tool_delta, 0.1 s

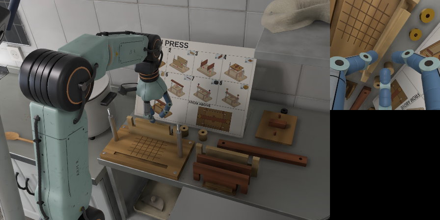R -89 656 795, 1 100 2, 39 -2 92, 25, tips 0 -21 147, 17 10 146, -17 10 146. Base. Camera 774, -5 63 78, 100 9 0

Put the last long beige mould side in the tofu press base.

R465504477486497500501t500500500i502500501m499500501 B500500500
